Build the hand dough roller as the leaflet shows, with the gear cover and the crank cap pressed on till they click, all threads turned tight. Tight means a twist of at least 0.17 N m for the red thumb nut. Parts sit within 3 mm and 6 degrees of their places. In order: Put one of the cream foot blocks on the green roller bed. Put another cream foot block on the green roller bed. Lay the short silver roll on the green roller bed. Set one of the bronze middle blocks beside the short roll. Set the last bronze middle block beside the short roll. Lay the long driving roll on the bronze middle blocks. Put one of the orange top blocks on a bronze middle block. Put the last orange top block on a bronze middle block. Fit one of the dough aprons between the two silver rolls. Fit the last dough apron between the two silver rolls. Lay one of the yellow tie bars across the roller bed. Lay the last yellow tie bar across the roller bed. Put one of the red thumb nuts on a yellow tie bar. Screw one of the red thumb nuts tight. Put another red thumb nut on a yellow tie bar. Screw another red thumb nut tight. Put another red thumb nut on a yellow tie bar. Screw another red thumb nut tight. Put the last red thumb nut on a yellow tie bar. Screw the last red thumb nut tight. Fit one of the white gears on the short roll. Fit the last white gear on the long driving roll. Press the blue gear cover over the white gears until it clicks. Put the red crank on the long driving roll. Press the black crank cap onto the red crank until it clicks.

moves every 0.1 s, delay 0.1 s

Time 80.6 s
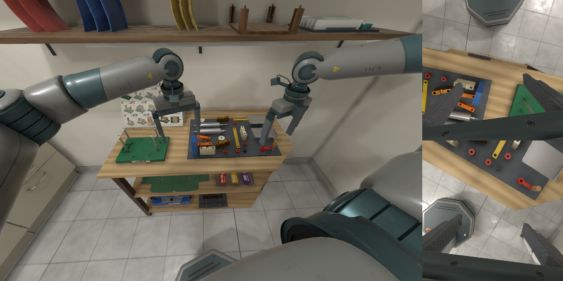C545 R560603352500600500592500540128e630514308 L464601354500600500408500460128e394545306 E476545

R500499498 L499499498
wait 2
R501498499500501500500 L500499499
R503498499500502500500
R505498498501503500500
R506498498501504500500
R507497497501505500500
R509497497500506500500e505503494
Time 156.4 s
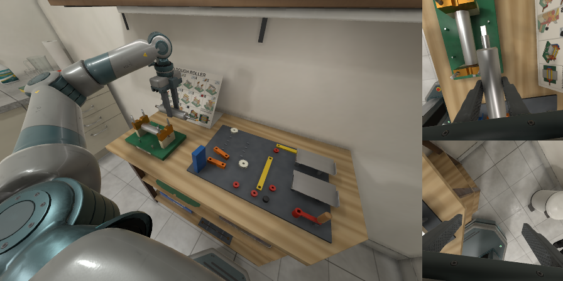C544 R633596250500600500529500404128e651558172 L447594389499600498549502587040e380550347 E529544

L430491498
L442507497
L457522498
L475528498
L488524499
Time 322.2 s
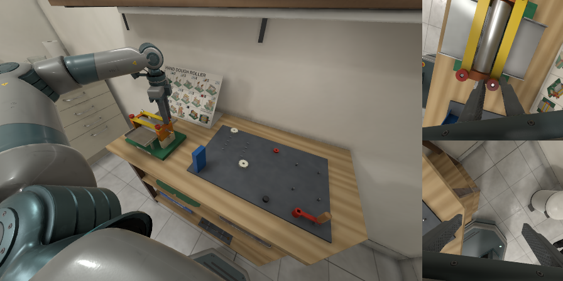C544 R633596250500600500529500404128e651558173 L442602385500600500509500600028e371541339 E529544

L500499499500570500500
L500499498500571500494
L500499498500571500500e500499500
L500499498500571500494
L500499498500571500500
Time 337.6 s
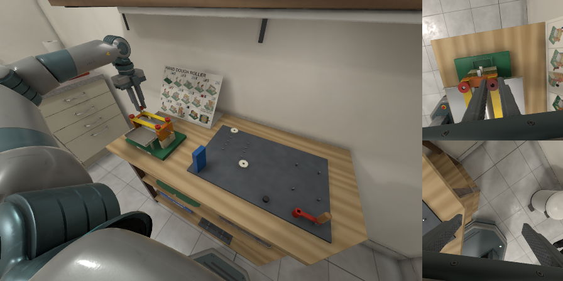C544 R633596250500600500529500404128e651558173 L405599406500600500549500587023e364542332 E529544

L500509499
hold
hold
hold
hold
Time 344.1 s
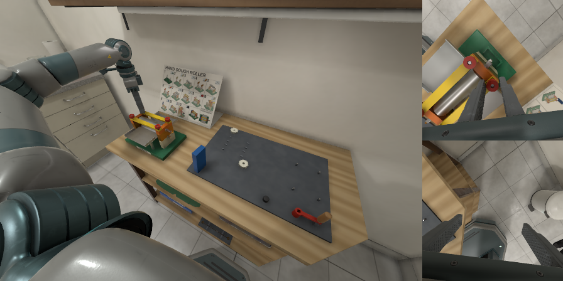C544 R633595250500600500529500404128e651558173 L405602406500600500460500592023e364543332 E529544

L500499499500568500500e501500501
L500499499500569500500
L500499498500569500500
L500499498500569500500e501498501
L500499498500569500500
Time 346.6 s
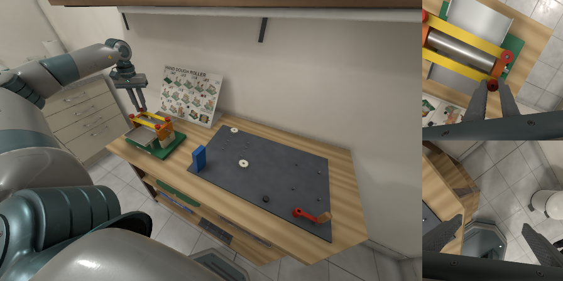C544 R633595250500600500529500404128e651558173 L405602406500600500400500502023e364544332 E529544

hold
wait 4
L500499499
hold
hold
L500499498500478500511e501497501
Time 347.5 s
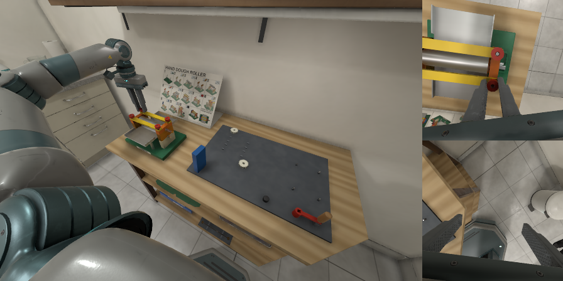C544 R633595250500600500529500404128e651558173 L405602406500600500402500522023e364545332 E529544

L500499498500455500500
L500499498500437500500
L500499499500432500500
L500499499500431500500e501496500
L500499499500431500500
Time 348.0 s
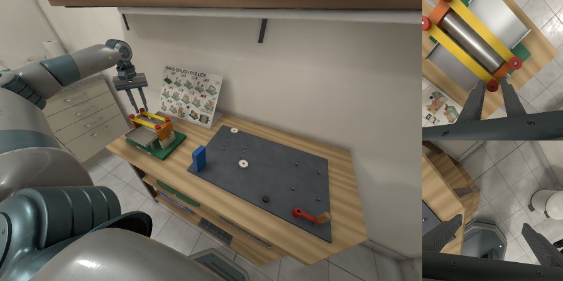C544 R633596250500600500529500404128e651558173 L405602406500600500413500451034e364545332 E529544

L500498499500432500500
L500498499500432500500
L500499499500432500500
L500499499500431500500
L500499499500431500500e500497499
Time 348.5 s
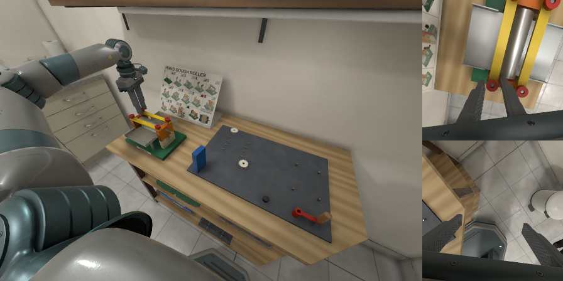C544 R633596250500600500529500404128e651558173 L405602406500600499497499400034e364544332 E529544

L500499499500431500500
L500499499500432500500
L500499499500432500500
L500499499500431501500
L500499499501431501500e501498501
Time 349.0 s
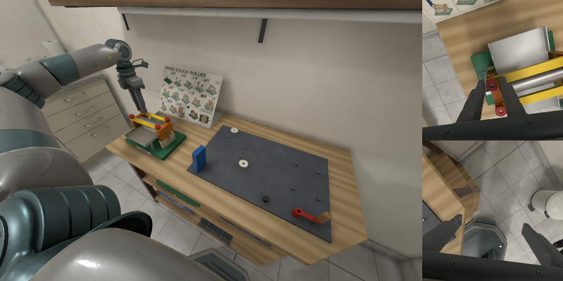C544 R633596250500600500529500404128e651558173 L405602406501600499585499447034e364544332 E529544

L500499499500431500500
L500499499501432500500
L500498499500432500500
L500499499500432500500e502497502
L500499499500431500500
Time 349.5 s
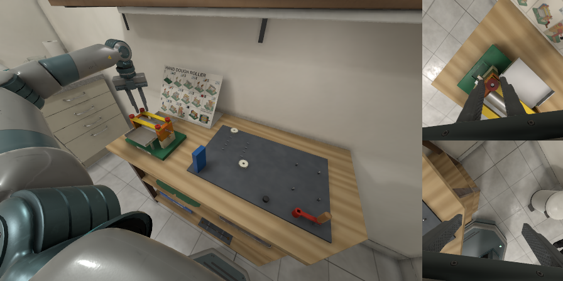C544 R633596250500600500529500404128e651558173 L405602406500600500589500546034e364544332 E529544

L500499499500431500500
L500499499500431500500
L499499499500432500500
L499499499500432500500e502497502
L500499498500435500500
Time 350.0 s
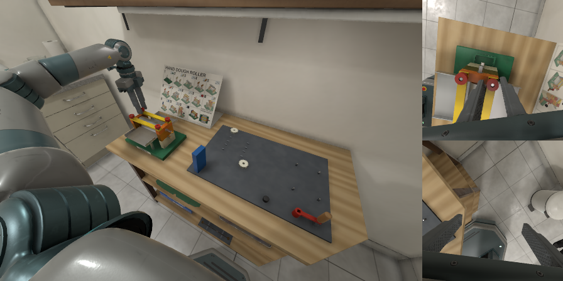C544 R633595250500600500529500404128e651558173 L405602406500600500506500600034e364544332 E529544

L500498499500454500500
hold
hold
hold
hold
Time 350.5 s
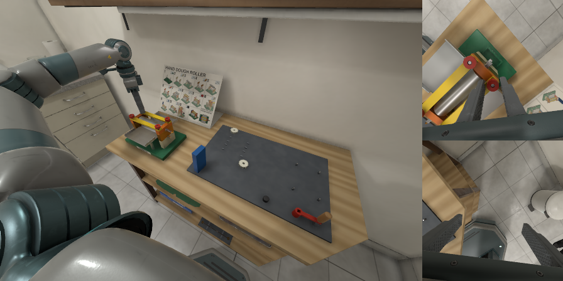C544 R633595250500600500529500404128e651558173 L405602406500600500457500590034e364543332 E529544

L500499498500523500467
L500499499500546500500
L500499499500563500500e501499501
L500499499500567500500
L500499499501568500500
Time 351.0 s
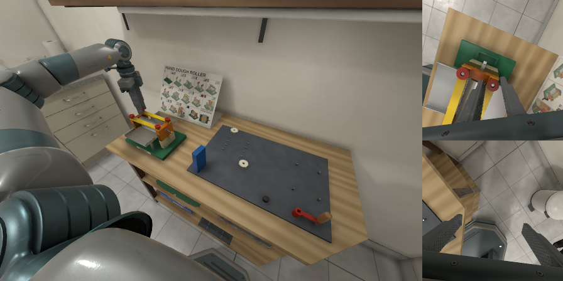C544 R633596250500600500529500404128e651558173 L405602406500600500508500600026e364544332 E529544

L500499498501569500500
L500499498500569500500e502498502
L500499498500569500500
L500499498500568500500
L501499498500568500500
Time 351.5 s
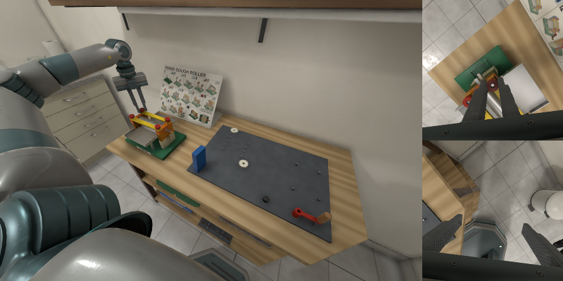C544 R633596250500600500529500404128e651558173 L405602406500600500590500544022e364543332 E529544

L500499498500569500500
L500499498500569500500e502498502
L500499498500569500500
L500499498500568500500
L500499498500569500500
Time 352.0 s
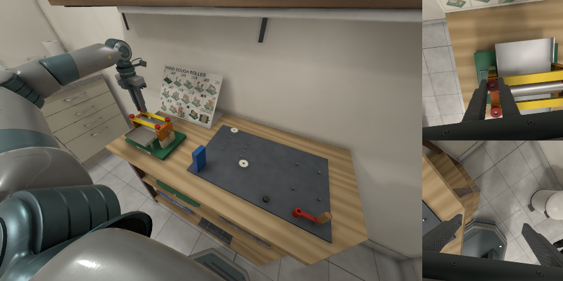C544 R633595250500600500529500404128e651558173 L405602406500600500584500445022e364544332 E529544

L500499498499569500500e502499502
L500499498499569500500
L500499498499568500500
L500499498499568500500e502496501
L500499498500568500500
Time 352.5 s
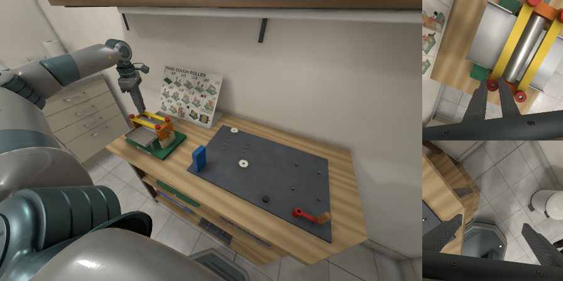C544 R633596250500600500529500404128e651558173 L405602406500600500496500400022e364544332 E529544

L500499498500569500500
L500499498500569500500
L500499498500569500500
L500499498500568500500
L500499498500568500500e502497502
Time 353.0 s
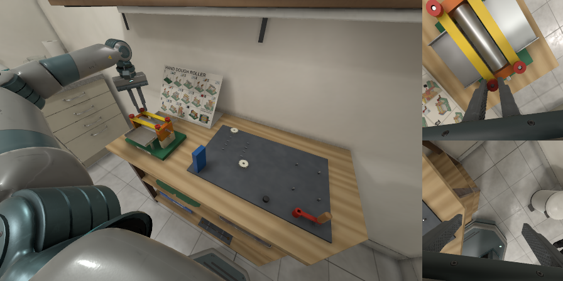C544 R633595250500600500529500404128e651558173 L405602406500600500412500453022e364544332 E529544

L500499498500565501500
L500499498500546501500
L500499498500524500500
hold
hold
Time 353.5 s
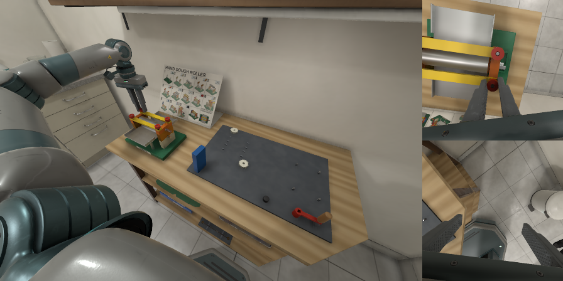C544 R633595250500600500529500404128e651558173 L405602406500600500403500522022e364544332 E529544

hold
L500499498500476500511
L500499498500453500500
L500499498500436500500
L500499499500432500500
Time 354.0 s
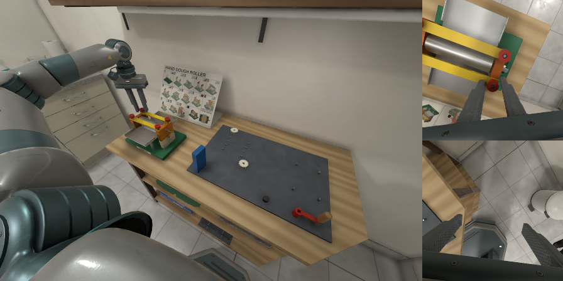C544 R633595250500600500529500404128e651558173 L405602406500600500400500490033e364544332 E529544

L500499499500432500500e502497502
L500499499500431500500
L500498499500431500500
L500499499500431500500
L500499499500432500500e501496500
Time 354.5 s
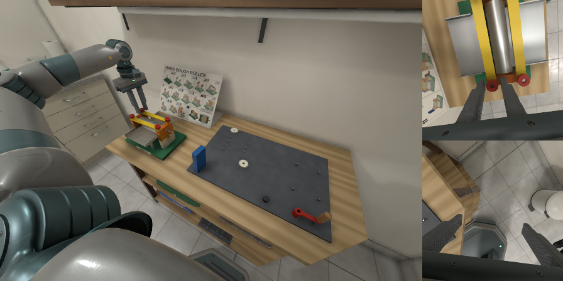C544 R633596250500600500529500404128e651558173 L405602406500600500458499409033e364544332 E529544

L500499499500432500500
L500498499500432500500
L500499499500431500500
L500499499501431500500
L500499499501431500500
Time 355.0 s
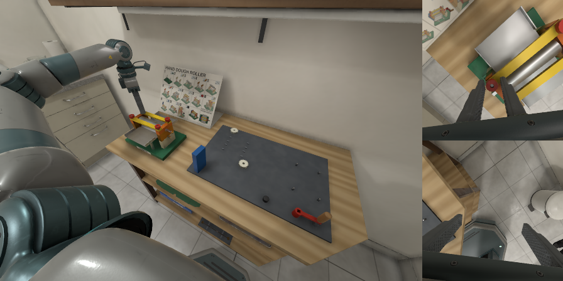C544 R633596250500600500529500404128e651558173 L405602406500600499556499417033e364544332 E529544

L500499499501432500500e500499500
L500499499500432500500
L500499499500432500500
L500499499500431500500
L500499499500431500500e501496500
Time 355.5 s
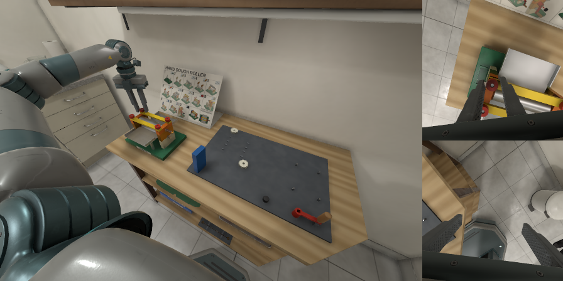C544 R633596250500600500529500404128e651558173 L405602406500600500600500506033e364544332 E529544

L500499499500431500500
L500498499500432500500
L499498499500432500500
L499499499500432500500
L499499499500431501500
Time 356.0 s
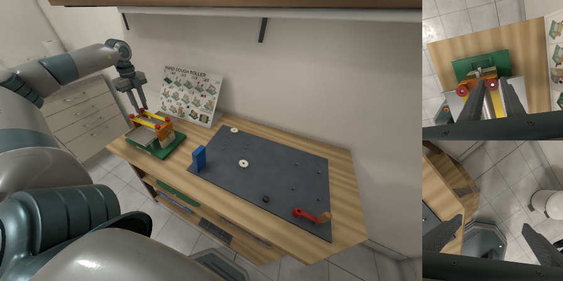C544 R633595250500600500529500404128e651558173 L405602406501600500546500589033e364543332 E529544

L500499499500431501500e502495501
L500499498500435500500
L501499499500455500500
L500499498500477500500
hold
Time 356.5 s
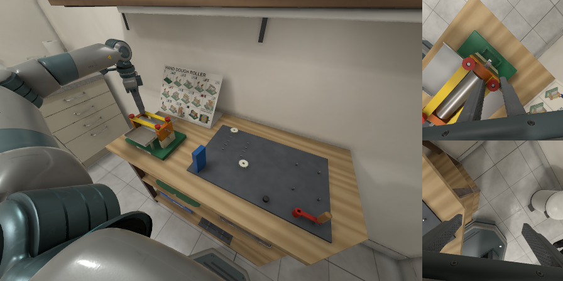C544 R633595250500600500529500404128e651558173 L405602406500600500459500591033e364543332 E529544

hold
hold
L500499499500524500494
L500499499500547500500
L500499499500565500500
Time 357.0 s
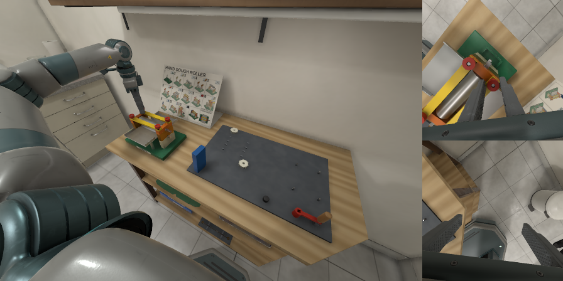C544 R633595250500600500529500404128e651558173 L405602406500600500469500595027e364543332 E529544

L500499499500569500494
L500499499500570500500e501499501
L500499498500571500494
L500499498500571500500
L500499498500571500494
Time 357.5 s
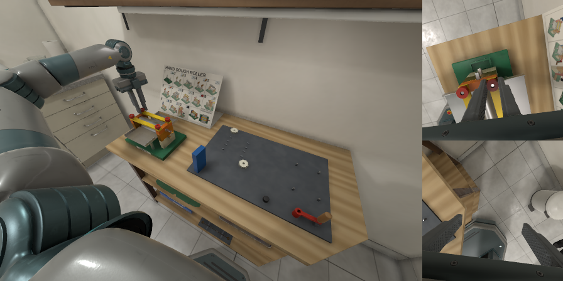C544 R633595250500600500529500404128e651558173 L405602406500600500567500574024e364544332 E529544

L500499498500571500500e501498501
L500499498500571500500
L500499498499570500500
L500499498499570500500
L500499498499570500500
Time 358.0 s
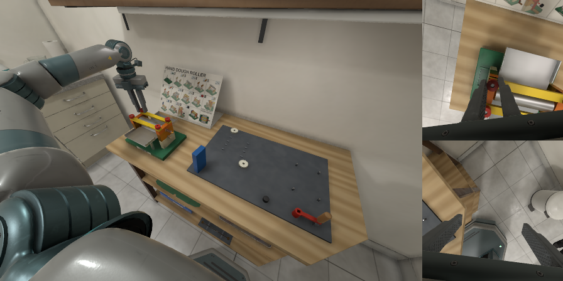C544 R633596250500600500529500404128e651558173 L405603406500600500597500478024e363544332 E529544

L501499499500571499500e502499502
L501499499500571499500
L501499499500571499500
L501499499500571500504e502498502
L501499498500571500500
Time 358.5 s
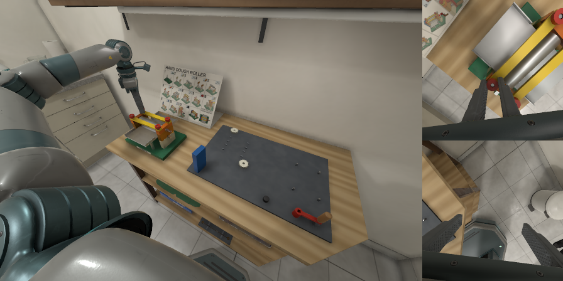C544 R633595250500600500529500404128e651558173 L405602406500600500527500404023e364544332 E529544

L501499498500571500500
L501499498499571500500
L501499498499570500500e502499502
L501499497499567500500
L501499497499547500500
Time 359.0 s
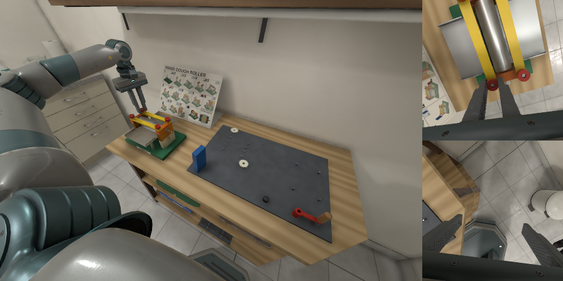C544 R633595250500600500529500404128e651558173 L405602406500600500429500429023e364545332 E529544

hold
hold
hold
hold
L501499497499513500500
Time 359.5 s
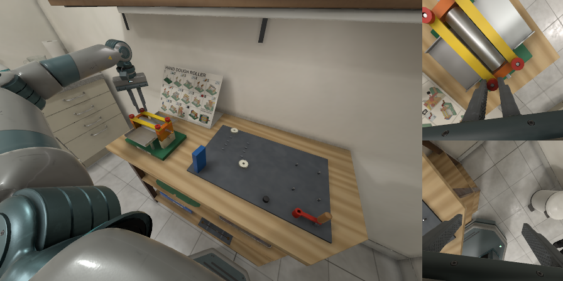C544 R633596250500600500529500404128e651558172 L405602406500600500411500454023e364545332 E529544

L501499497499523500500
L501499497499522500500
hold
L500499497500504500500
hold
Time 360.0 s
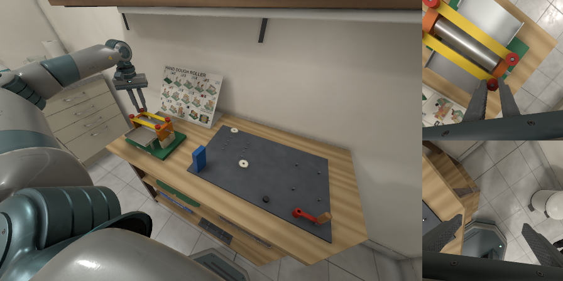C544 R633596250500600500529500404128e651558172 L405602406500600500403500475023e364545332 E529544

hold
L500499497500512501500
L501499497499523501500e502496501
L501499497499522501500
hold
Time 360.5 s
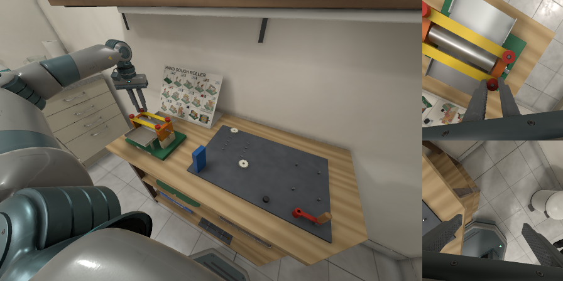C544 R633595250500600500529500404128e651558172 L405602406500600500400500491023e364545332 E529544

hold
L500499497
L500499497500501500500
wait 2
L500499497499513500500
L500499497499524500500
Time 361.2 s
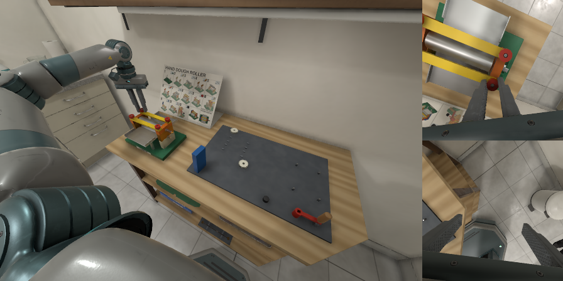C544 R633596250500600500529500404128e651558172 L405602406500600501400500498023e364544332 E529544

L500499497499523500500
hold
hold
hold
hold
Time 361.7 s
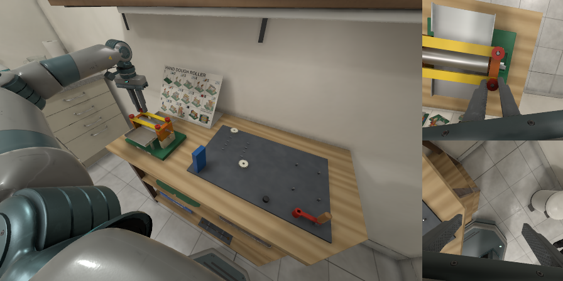C544 R633596250500600500529500404128e651558172 L405602406500600500402500520023e364545332 E529544

L500499497500510500500
L500499497500518500500
L500499497500518500500
hold
hold
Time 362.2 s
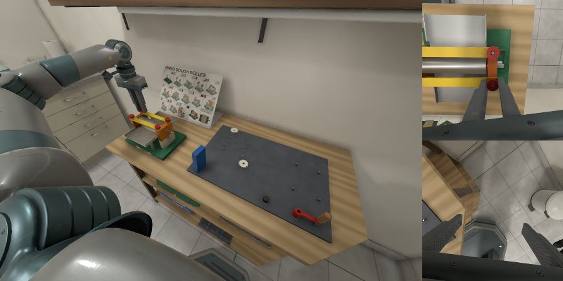C544 R633596250500600500529500404128e651558172 L405602406500600500407500536023e364545332 E529544

hold
hold
L500499497500501501514
hold
L500499498
hold
